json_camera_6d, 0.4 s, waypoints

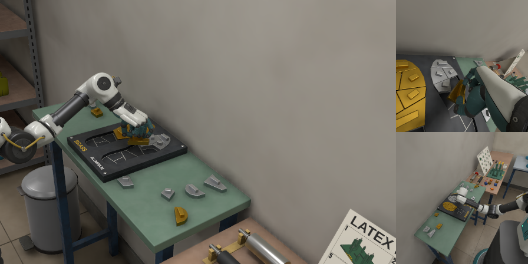R -202 23 1452, 1 86 50, 98 8 -15, 18, tips 17 23 107, 18 68 108, 6 45 63, -10 42 56, -22 42 51. Base. Camera 829, 7 -86 -50
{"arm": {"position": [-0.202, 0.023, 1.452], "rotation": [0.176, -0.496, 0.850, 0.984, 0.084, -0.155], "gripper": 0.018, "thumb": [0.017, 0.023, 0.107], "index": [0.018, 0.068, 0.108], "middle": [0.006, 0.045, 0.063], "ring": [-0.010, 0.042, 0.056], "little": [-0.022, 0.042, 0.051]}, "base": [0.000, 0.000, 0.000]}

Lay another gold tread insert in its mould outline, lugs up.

{"arm": {"position": [-0.284, -0.007, 1.494], "rotation": [0.641, -0.352, 0.682, 0.767, 0.314, -0.559], "gripper": 0.003, "thumb": [0.017, 0.033, 0.103], "index": [0.019, 0.057, 0.103], "middle": [0.006, 0.045, 0.063], "ring": [-0.010, 0.042, 0.057], "little": [-0.022, 0.042, 0.051]}, "base": [0.000, 0.000, 0.000]}
